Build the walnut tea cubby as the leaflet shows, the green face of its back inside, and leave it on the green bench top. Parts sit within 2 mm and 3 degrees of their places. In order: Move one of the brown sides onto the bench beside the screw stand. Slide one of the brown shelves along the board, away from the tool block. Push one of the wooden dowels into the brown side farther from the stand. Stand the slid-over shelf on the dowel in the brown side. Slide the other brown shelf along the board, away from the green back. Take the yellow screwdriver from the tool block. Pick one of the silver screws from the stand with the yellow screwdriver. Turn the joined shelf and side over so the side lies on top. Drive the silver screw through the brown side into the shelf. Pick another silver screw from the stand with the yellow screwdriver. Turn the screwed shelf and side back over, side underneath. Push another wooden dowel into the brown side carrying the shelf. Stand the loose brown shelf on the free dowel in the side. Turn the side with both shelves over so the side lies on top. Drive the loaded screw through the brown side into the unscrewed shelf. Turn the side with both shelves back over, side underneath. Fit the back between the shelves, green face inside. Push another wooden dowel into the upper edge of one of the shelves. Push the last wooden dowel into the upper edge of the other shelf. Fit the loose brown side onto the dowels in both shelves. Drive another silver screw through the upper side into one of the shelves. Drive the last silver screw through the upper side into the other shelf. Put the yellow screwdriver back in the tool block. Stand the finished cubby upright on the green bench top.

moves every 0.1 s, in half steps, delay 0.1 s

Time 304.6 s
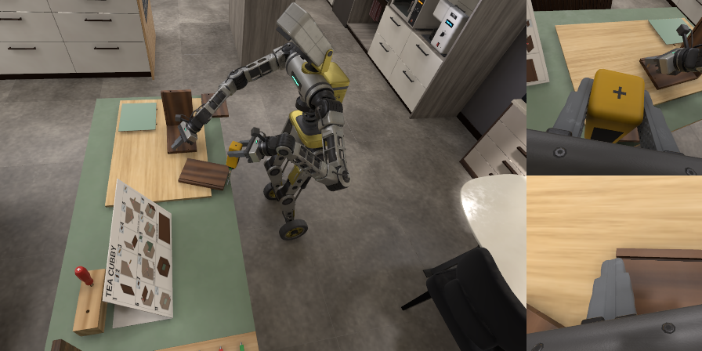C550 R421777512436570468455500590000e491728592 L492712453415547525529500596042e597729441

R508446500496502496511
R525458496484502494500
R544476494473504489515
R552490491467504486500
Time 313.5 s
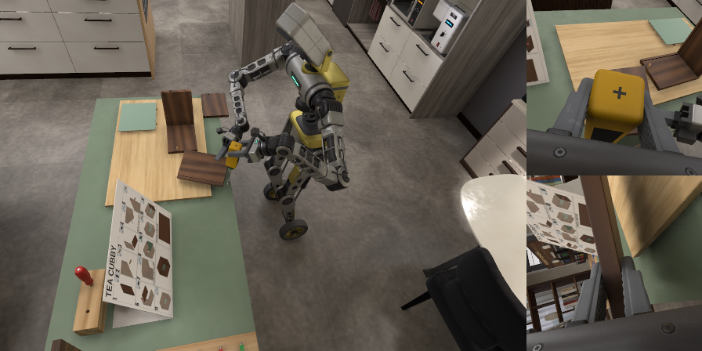C550 R475765487452533418508594533016e491735603 L492712453415547525529500596042e597729441

R484432512482520484500
R482448514481524480500
R481454515482524478500
R482456514481524480500
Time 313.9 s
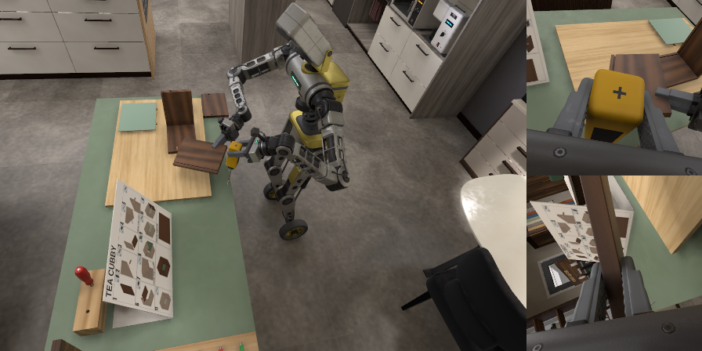C550 R472749490444531423525595521016e490732603 L492712453415547525529500596042e597729441

R481458515482524481500
R482456514482524481500
R481456515481524480500e501496487
R482458516482524478500
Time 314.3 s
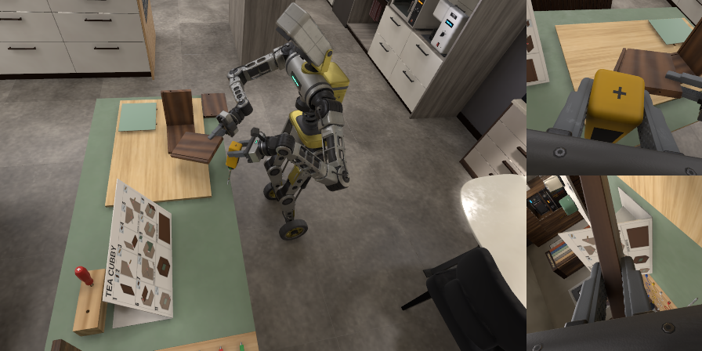C550 R467740493436532430542591503016e490733602 L492712453415547525529500596042e597729441

R482458516482524481500
R484460515481524482500
R484464515481524482500
R484468515479524481500
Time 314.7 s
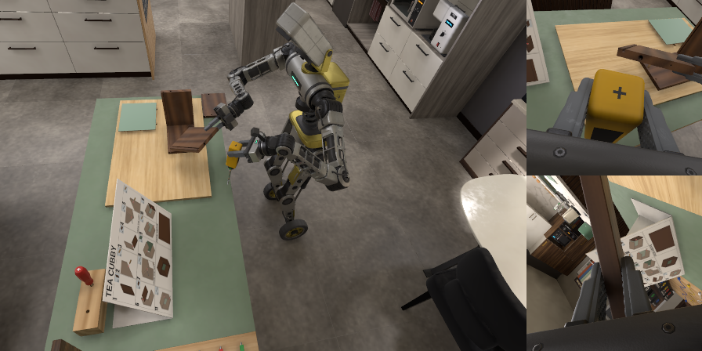C550 R463732496429535438556581482016e491733599 L492712453415547525529500596042e597729441

R481472515478524483500
R481474515477526487500
R482478516477526487500
R482482516477524487500
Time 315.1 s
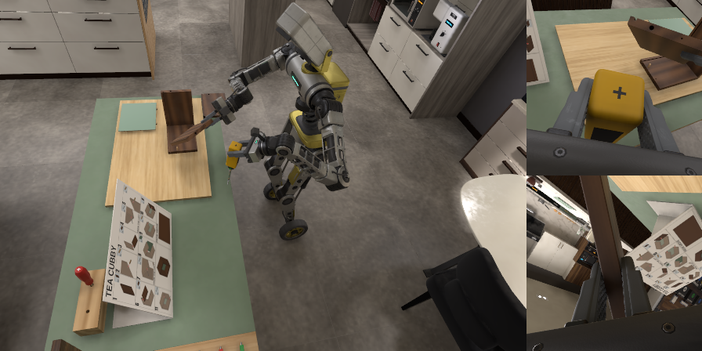C550 R459726500423536447561568459016e493734595 L492712453415547525529500596042e597729441

R482484516475524488500
R482490516474524490500
R484494515474524493500
R482496516474526493500
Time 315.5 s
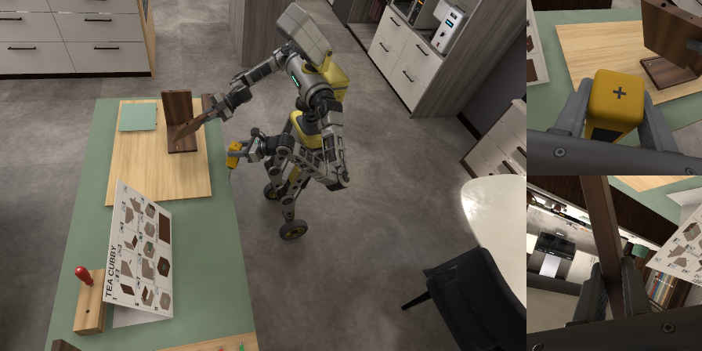C550 R455723503418536455557552437016e495736592 L492712453415547525529500596042e597729441

R485496516474524493500
R485496516474524493500
R484496515473524494500e509506490
R484498515471524493500
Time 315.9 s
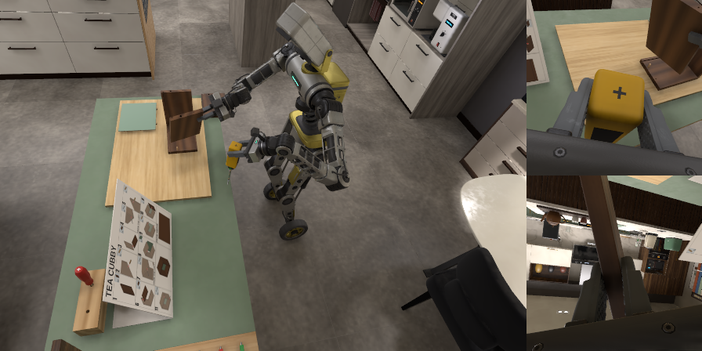C550 R452722507413534465546535418016e498739589 L492712453415547525529500596042e597729441

R484498518473524491500
R484498518474526493500
R484502518474524493500
R477526522478522494500
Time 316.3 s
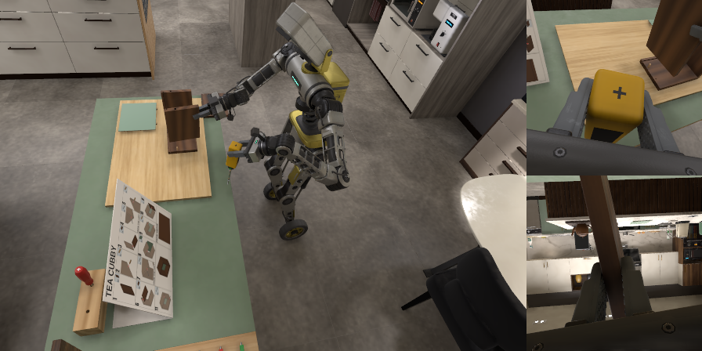C550 R447722510409534476529511405016e501741585 L492712453415547525529500596042e597729441

R472548528483518495500
R473558527489510498500
R480550519
R489528512
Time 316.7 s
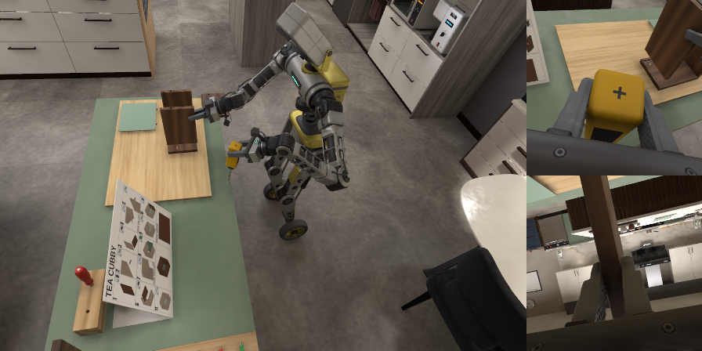C550 R442733516408535482519499402016e504747589 L492712453415547525529500596042e597729441

R499508504
hold
hold
R503502500500498503500
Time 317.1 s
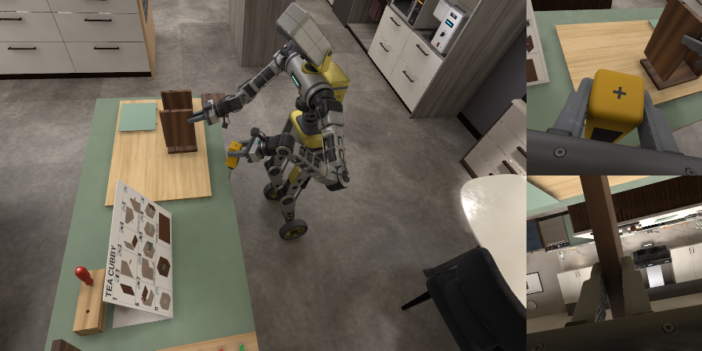C550 R441735517408535482519499402016e504748590 L492712453415547525529500596042e597729441

R506506503500496503500e495502514
R506508505500496503500e495504517
R504506504500496503500
hold
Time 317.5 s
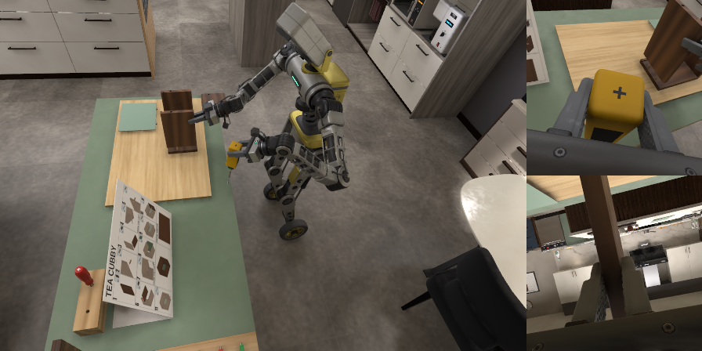C550 R442737517408534479522500402016e504749593 L492712453415547525529500596042e597729441

hold
hold
R501500501
R501502501
R501504499
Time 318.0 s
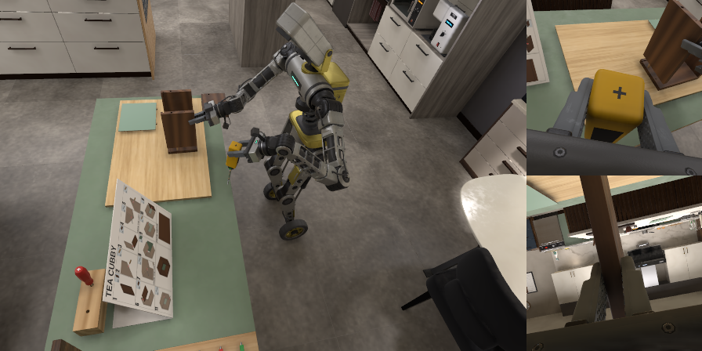C550 R442738517408534479522500402016e504749593 L492712453415547525529500596042e597729441

R501504499
R501504501
R500504503
R500504500
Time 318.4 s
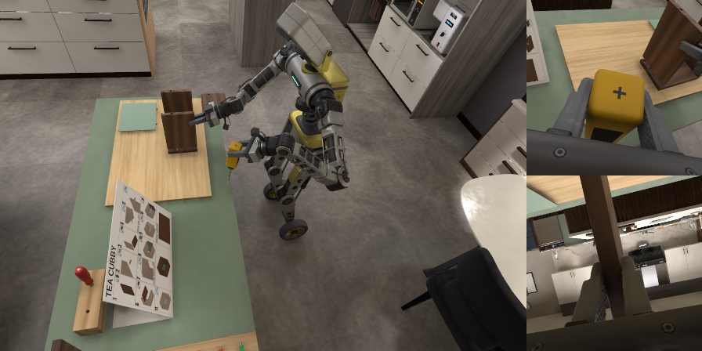C550 R442739517408534479522500402016e504749594 L492712453415547525529500596042e597729441

R500504500
R501504499
hold
R500502500
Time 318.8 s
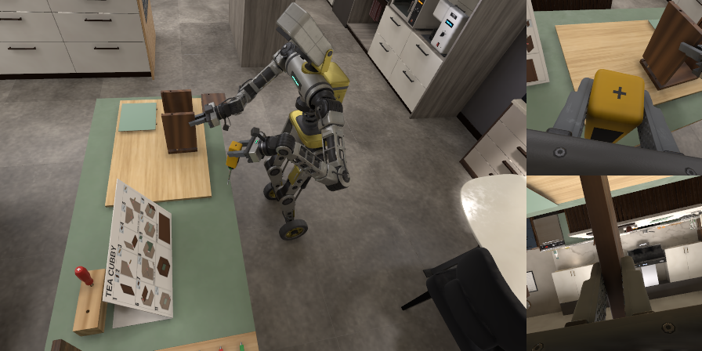C550 R442740517408534480522500402016e504750594 L492712453415547525529500596042e597729441

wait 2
R500508500
R500516500
R499522499
R497526500
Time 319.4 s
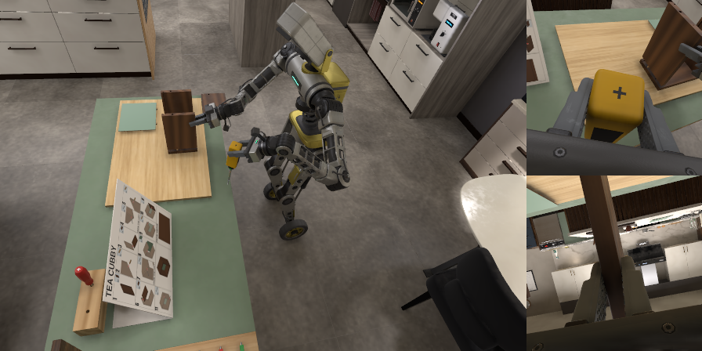C550 R442741517408533479522500402016e505750594 L492712454415547525529500596042e597729441

hold
R496520499
hold
hold
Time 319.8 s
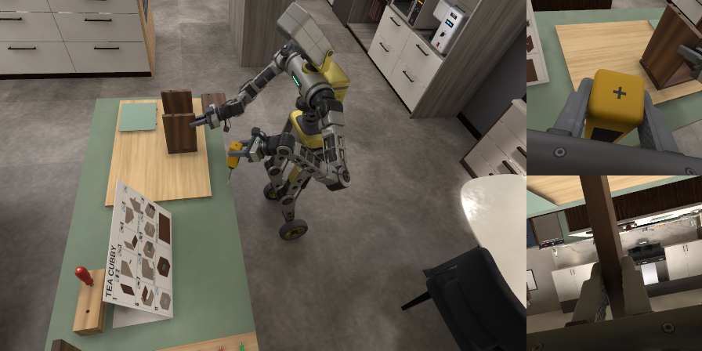C550 R442742517408532479522500402016e505751594 L493712454415547525529501596042e597729441

R499508499
R500500500500500500500
R503498500
R503500500500500500518
hold
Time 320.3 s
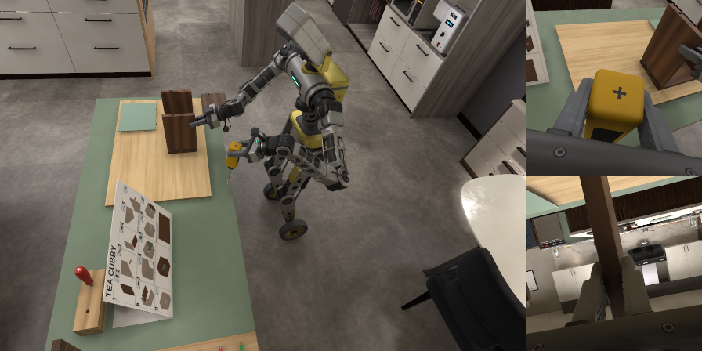C550 R442741517408533480522500402016e505751594 L492712453415547525529500596042e597729441

hold
hold
hold
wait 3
R522492506
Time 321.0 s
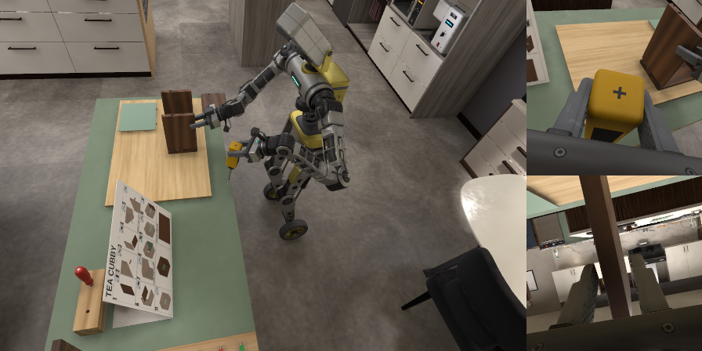C550 R443742517408533480522500402034e506751594 L492712453415547525529500596042e597729441

R544482511500500500495
R566468514501498499500
R573456515503494494484e501502499
R553442510505488486500
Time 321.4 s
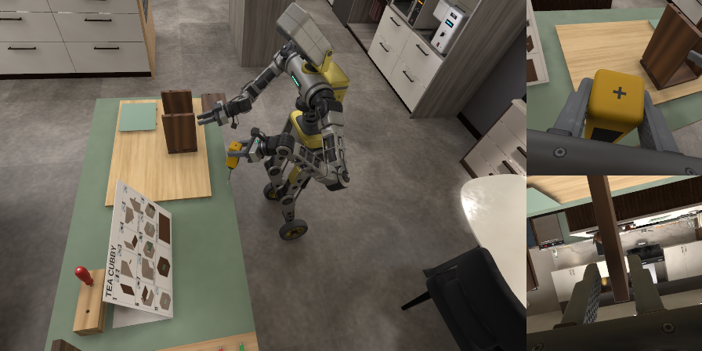C550 R455735520409535478524500403016e507753595 L492712453415547525529500596042e597729441

R523430502509482478493
R503426494512478475500
R488432492510476477492
R457450488509480478500
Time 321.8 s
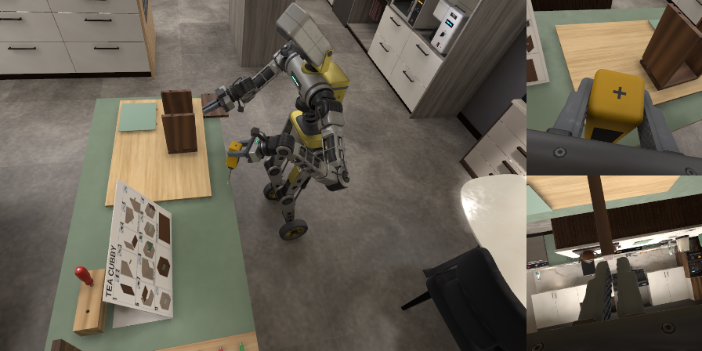C550 R458722520419549469537502407000e503746590 L492712453415547525529500596042e597729441

R427470485508482480500
R410486483506486484500
R406496482504488487500
R403500482504490490500
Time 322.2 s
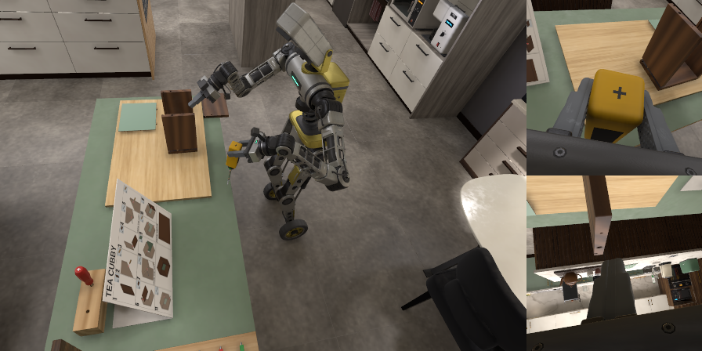C550 R442716516431562463548501413000e497735585 L492712453415547525529500596042e597729441

R407504483504490490500
R437520489503494494500
R469536496501496499500
R487530499
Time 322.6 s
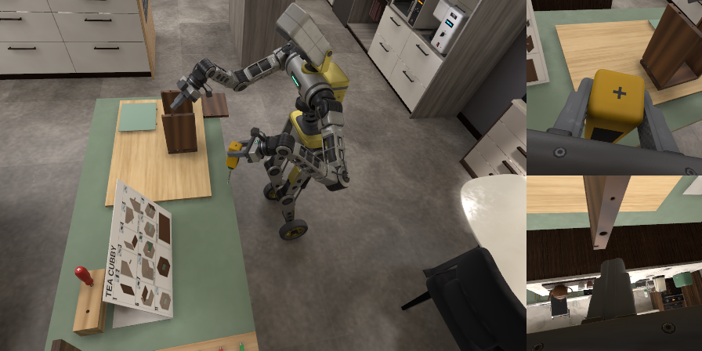C550 R426719513438567460554500416000e493724583 L492712453415547525529500596042e597729441

R496512502
hold
hold
R500510500
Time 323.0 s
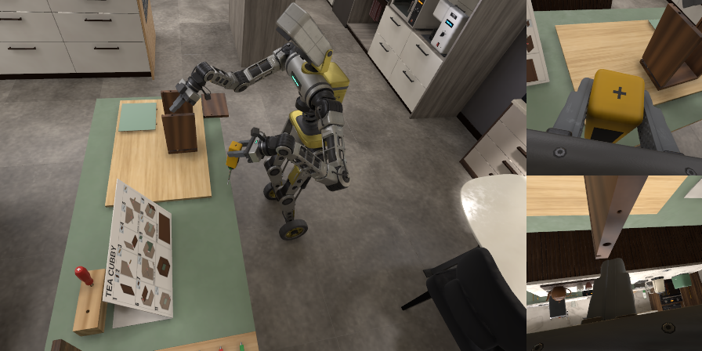C550 R425721513438567460554500416000e493726584 L492712453415547525529500596042e597729441

R500518500
R501522501
R501522501
R500522500
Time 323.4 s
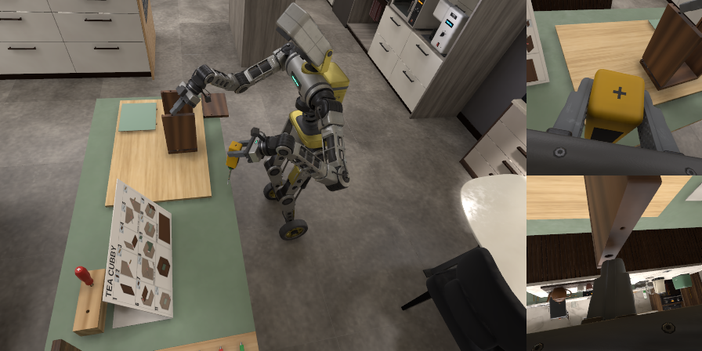C550 R425725513437567460554500416000e494728584 L492712453415547525529500596042e597729441

R499520499
R497530500
R497538500501502496500
R497546500
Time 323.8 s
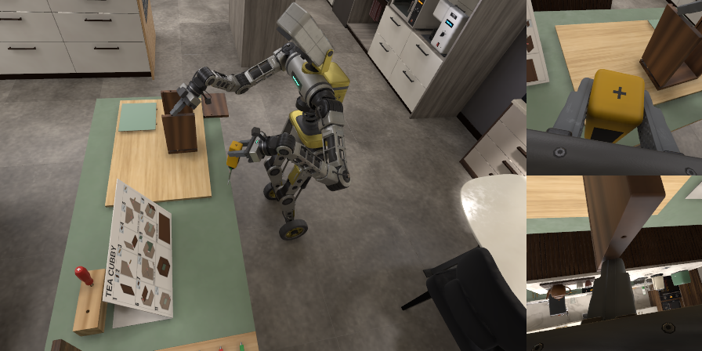C550 R425726513436565459554500416000e495730585 L493711454415547525529500596042e597729441

R496552499
R494558500
R494564500
R494562500507500490500
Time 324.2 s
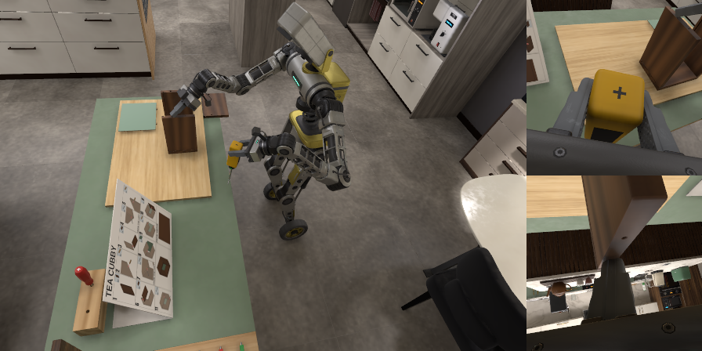C550 R425728512434563458554500416000e495732585 L493711454415546525529501596042e597729441

hold
hold
R499542501e497498503
R503526503
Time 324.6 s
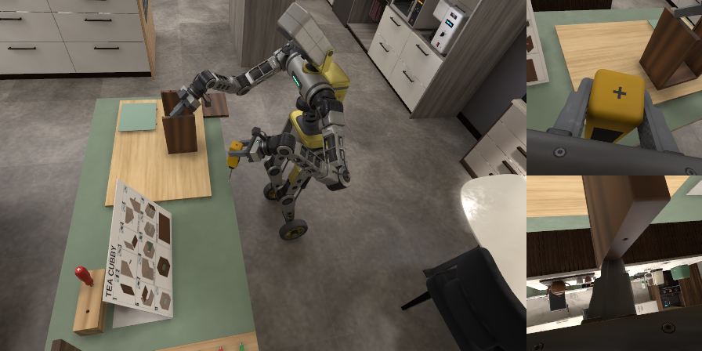C550 R425728512434562458554500416000e496733586 L493711454415546525529501596042e597729441

R503510503
R506494503
R506470503
R513450504
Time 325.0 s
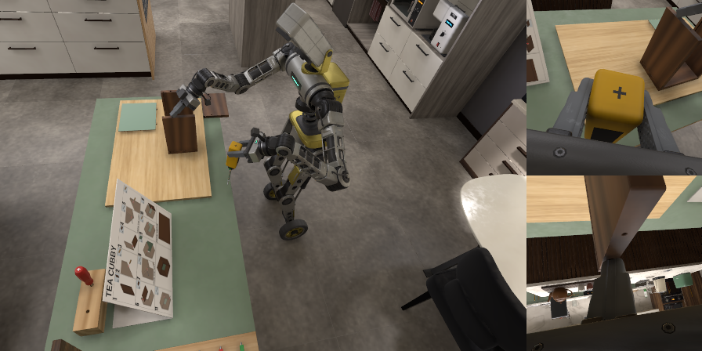C550 R425728513437566460554500416000e494730586 L492712453415547525529500596042e597729441

R543454509
R576472515
R593488523
R599498522500500500510
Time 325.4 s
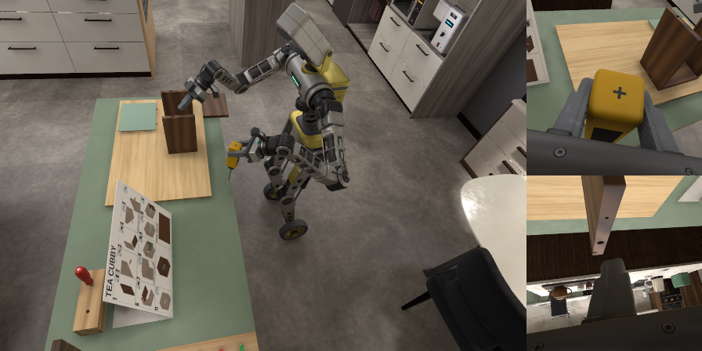C550 R439719516437567460554500416000e495732586 L492712453415547525529500596042e597729441

R600508524500502500507
R594522521500504503510
R572550517497510506500
R543578512496516510513
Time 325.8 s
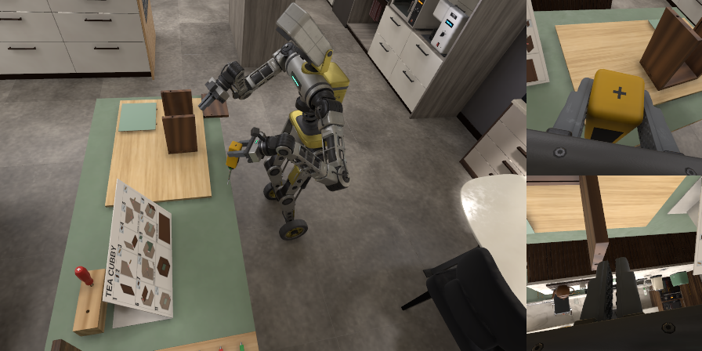C550 R457722520435565460552500415010e499739588 L492712453415547525529500596042e597729441

R517596505495520512500e539562538
R500600500495520512510
R490600499495520514500
R490602499495522514509
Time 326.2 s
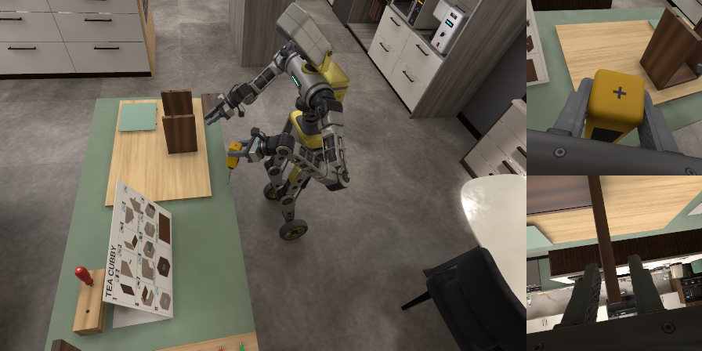C550 R460742521424558469539501408029e507752595 L492712453415547525529500596042e597729441

R493602499494522513500
R490594499494520513500e532528516
R479566497496514510500
R467536494
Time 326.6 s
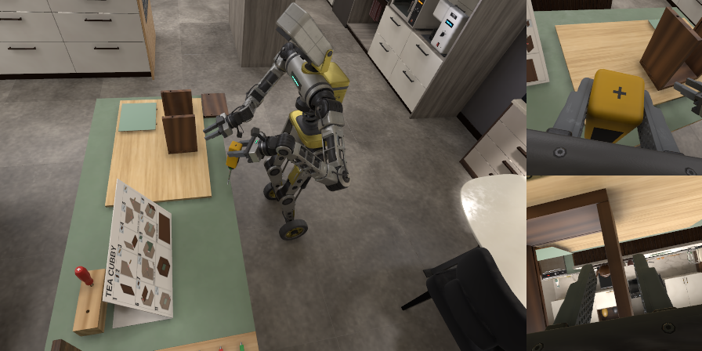C550 R457763521415548479524500403038e515761599 L492712453415547525529500596042e597729441

R477514495499502501500
R493502499499500501503
R500498500500500500500
hold
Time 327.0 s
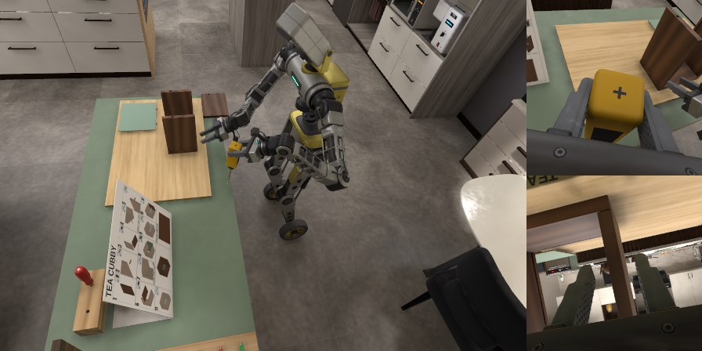C550 R453766520414546480522500403041e515761598 L492712453415547525529500596042e597729441

hold
hold
R490500499
R477500495
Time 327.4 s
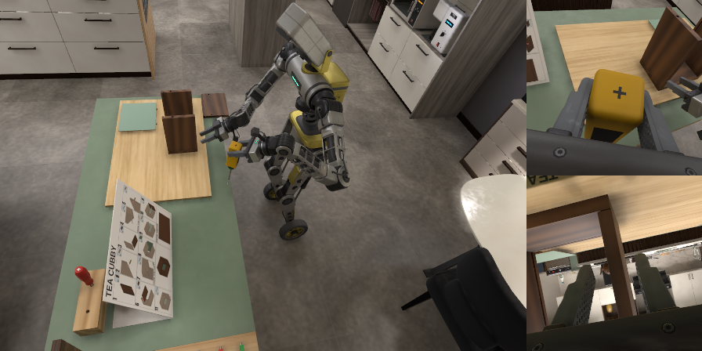C550 R452766520414547480522500403041e515760598 L492712453415547525529500596042e597729441

R467500492
R460500490
R456500489
R454500491
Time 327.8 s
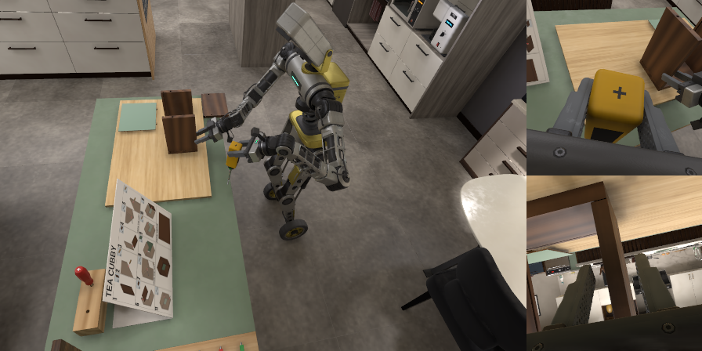C550 R445766518414547480522500402041e513758596 L492712453415547525529500596042e597729441

R454500491
R460500490
R476498494
hold
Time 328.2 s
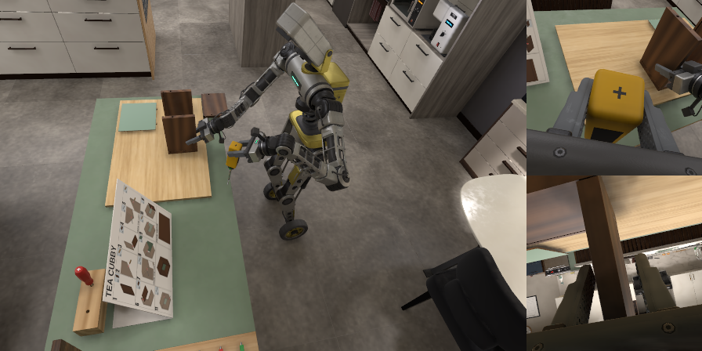C550 R436766516414547480522500402041e510754593 L492712453415547525529500596042e597729441

R499500501
R500502500500500500460
hold
hold
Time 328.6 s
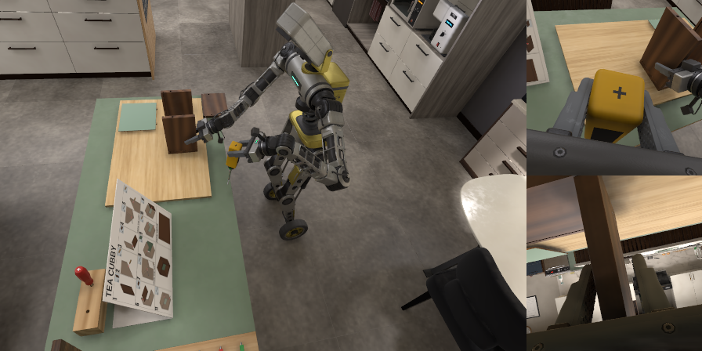C550 R435766516414547480522500402020e509754592 L492712453415547525529500596042e597729441

hold
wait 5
R501498501500498500500
hold
R500498500500498500500
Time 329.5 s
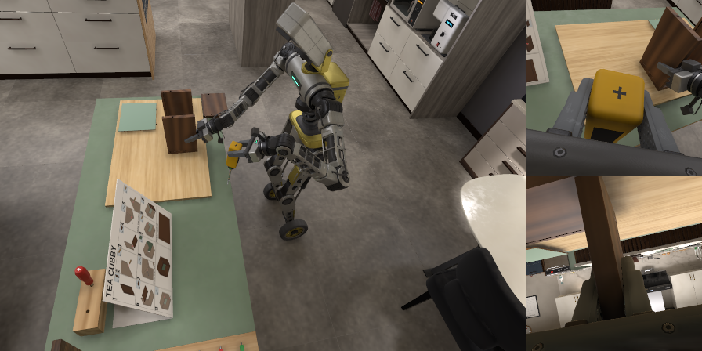C550 R435766516414547480522500403016e509754592 L492712453415547525529500596042e597729441

hold
hold
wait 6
R501484499
R500474500e489488501
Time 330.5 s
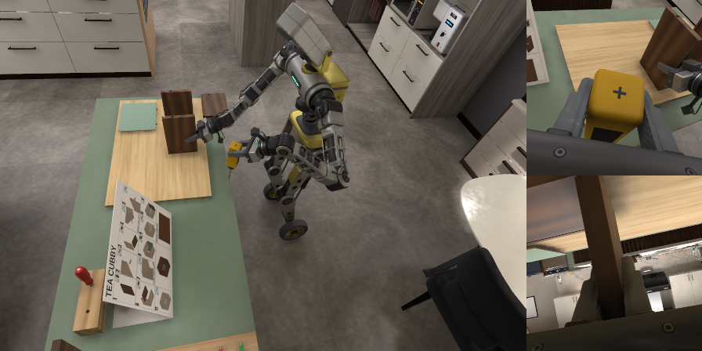C550 R435766516414547480523500403016e509754593 L492712453415547525529500596042e597729441

R500472500507500501500
R499480504520498505500
R503480506530498509500
R502482507536500508500
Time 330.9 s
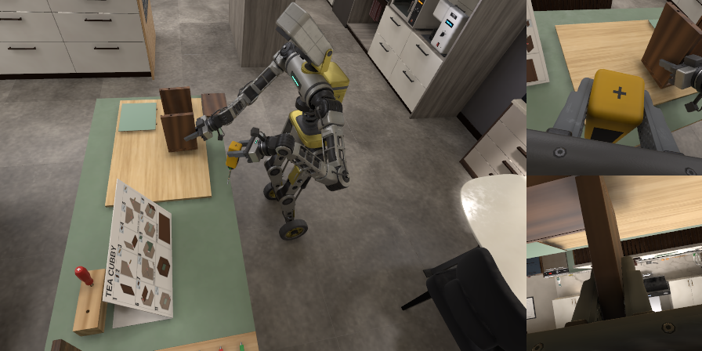C550 R435762516415550482524506403016e507751592 L492712453415547525529500596042e597729441

R500484508539500508500
R500484508537498507500
R502484510536498505500
R502484513536498505500
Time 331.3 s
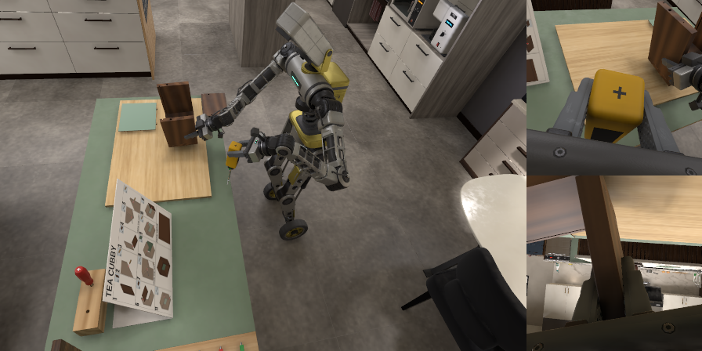C550 R435760518414550494524530408016e505748588 L492712453415547525529500596042e597729441

R501484514537498507500
R502484513536498508500
R502484513534498507500
R501484514536496505500
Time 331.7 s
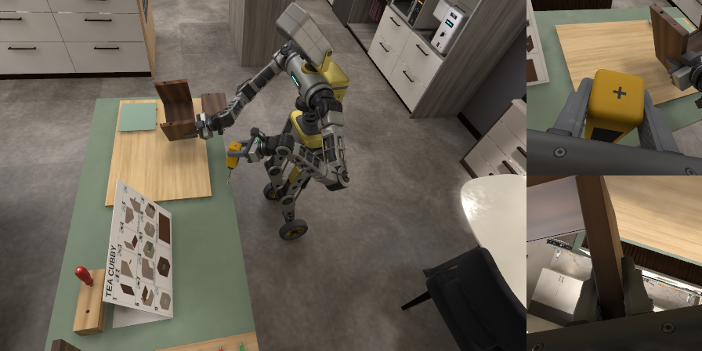C550 R435758521412548506524555420016e503744586 L492712453415547525529500596042e597729441

R501484514536496505500
R501484517534498507500
R501484517534498507500
R501482517534496507500e486486503
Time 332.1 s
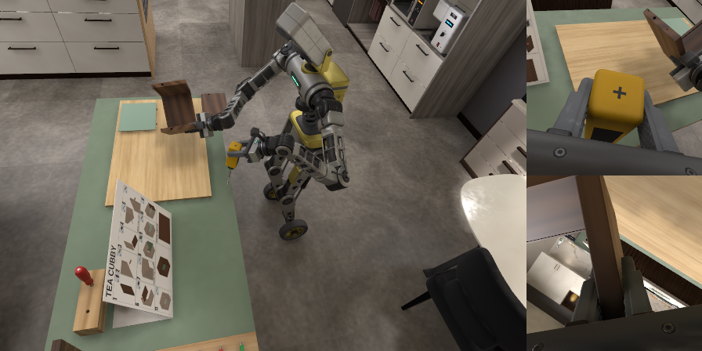C550 R435756523411544514525571434016e502742585 L492712453415547525529500596042e597729441

R501484517534496507500e486486506
R501484517534496507500
R501484517533496508500
R499484518533496508500
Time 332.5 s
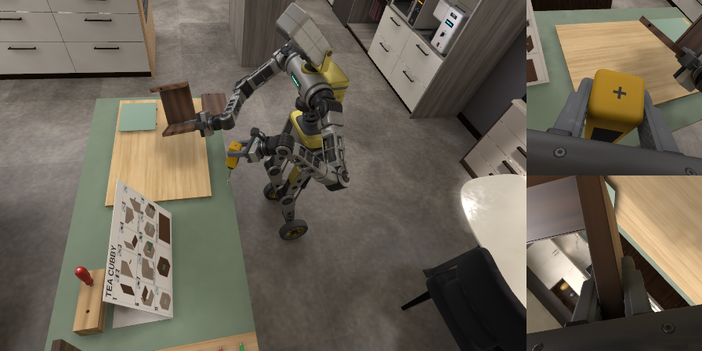C550 R435753527410538521525585454016e500739586 L492712453415547525529500596042e597729441

R499484518533496508500
R499484518531496507500
R501484520530496509500
R501484520532496510500
